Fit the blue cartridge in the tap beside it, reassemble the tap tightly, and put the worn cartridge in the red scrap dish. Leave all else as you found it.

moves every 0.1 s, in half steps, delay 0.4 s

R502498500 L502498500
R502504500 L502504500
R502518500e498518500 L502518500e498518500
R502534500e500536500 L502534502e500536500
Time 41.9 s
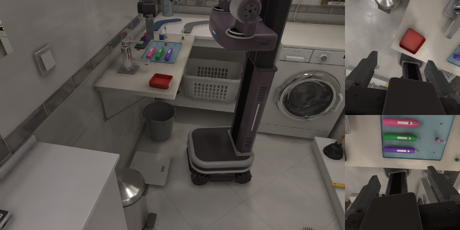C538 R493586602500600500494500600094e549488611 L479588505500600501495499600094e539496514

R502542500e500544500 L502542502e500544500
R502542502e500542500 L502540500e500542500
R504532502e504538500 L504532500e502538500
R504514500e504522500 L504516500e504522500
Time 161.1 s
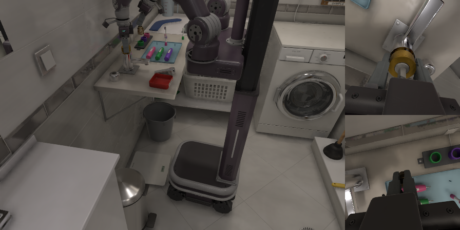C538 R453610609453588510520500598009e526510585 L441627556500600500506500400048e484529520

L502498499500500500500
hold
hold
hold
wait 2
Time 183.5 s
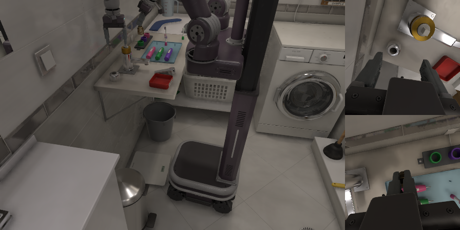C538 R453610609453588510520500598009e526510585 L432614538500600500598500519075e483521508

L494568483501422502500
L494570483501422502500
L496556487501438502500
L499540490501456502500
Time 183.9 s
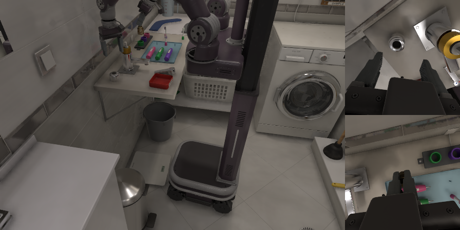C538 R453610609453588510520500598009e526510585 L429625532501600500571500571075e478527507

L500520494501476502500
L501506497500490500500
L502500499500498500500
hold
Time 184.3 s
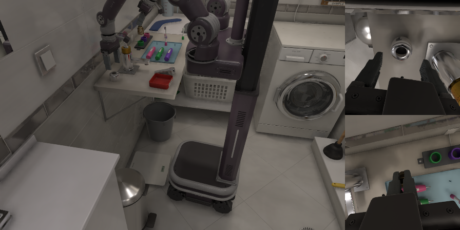C538 R453610609453588510520500598009e526510585 L428638529500600500530500595075e474533508

hold
L501504497
L502516499
L502536499
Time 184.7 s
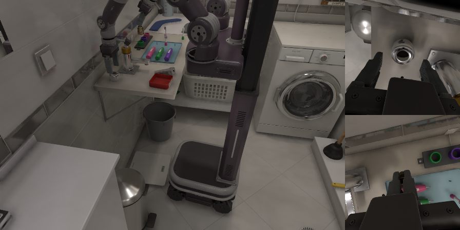C538 R453610609453588510520500598009e526510585 L427641529500600500519500598075e473535508

L500556500
L502556499
L502542499
L504520499
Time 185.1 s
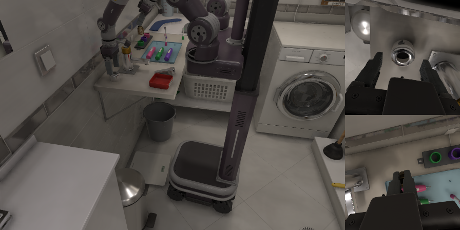C538 R453610609453588510520500598009e526510585 L427645529500600500520500598075e472538508

L502506499
hold
L502498499500500500460
L502498499500500500460
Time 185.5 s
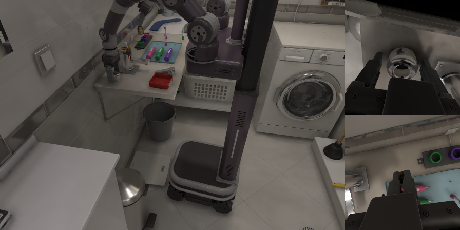C538 R453610609453588510520500598009e526510585 L427654529500600499520500598075e469544510

L502498499500500500460
L501498497500500500490
L501498497500500500490
L502498499501500502490
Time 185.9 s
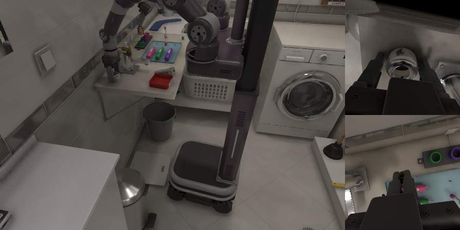C538 R453610609453588510520500598009e526510585 L428655529500600500519500598056e469545510

hold
L502498499
hold
hold
hold
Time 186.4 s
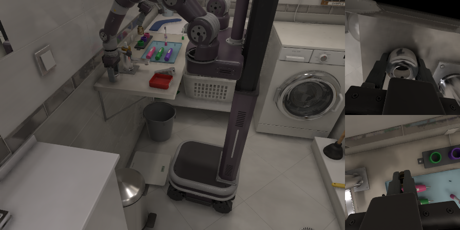C538 R453610609453588510520500598009e526510585 L427655529500600500519500598054e469545510

L502484499
L502464499
L503432503
L504404507501500502500
L511384513501500504500
L513374521503500508500
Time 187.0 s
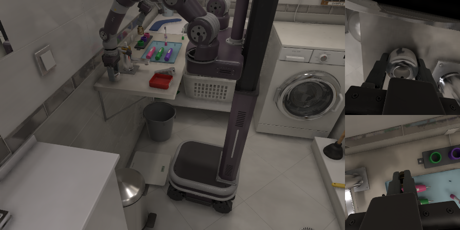C538 R453610609453588510520500598009e526510585 L427653529500600500519500598054e469544510

L518380530501500508500
L524394540501500508500
L532424557501500508500
L540452571503500508500
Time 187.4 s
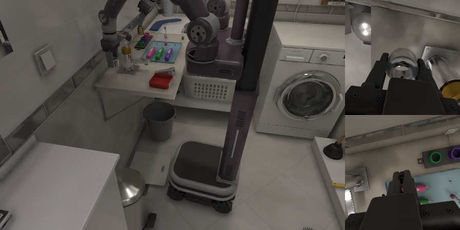C538 R453610609453588510520500598009e526510585 L429632531496600501520500598054e476531508

L545476578502500506500
L544494574502500506500
L533512554
L518526530
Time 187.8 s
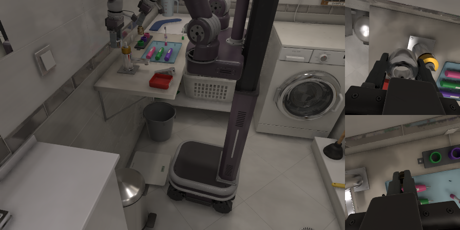C538 R453610609453588510520500598009e526510585 L434613542490599501520501598054e488518508

L508534512
L503534501503500501500
L501530497
L501526497
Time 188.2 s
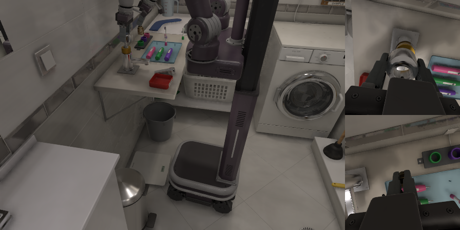C538 R453610609453588510520500598009e526510585 L442613555486599502519501598054e493517515

L499516498499500498500
L496508499498500494500
L494504500498500488500
L496504499498500482500
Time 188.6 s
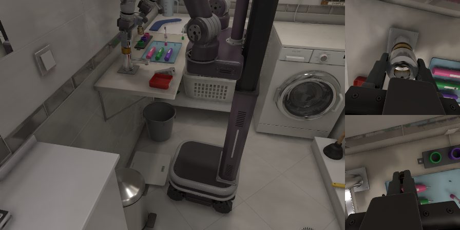C538 R453610609453588510520500598009e526510585 L442620556486599503519500598054e492521517

L499504498499500484500
L501506497499500490500
hold
L504500499
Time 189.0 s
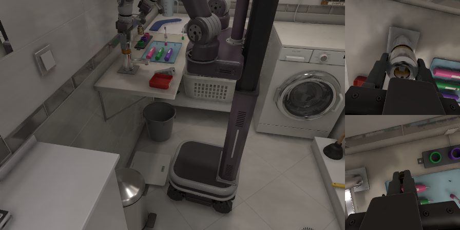C538 R453610609453588510520500598009e526510585 L441622556493600501519500598054e489524519

hold
hold
L499514498
L499526498
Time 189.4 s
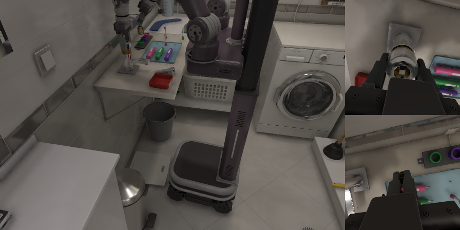C538 R453610609453588510520500598009e526510585 L441624556500600500519500598054e485527519

L501526497
L501518497
L501520497
L501526497
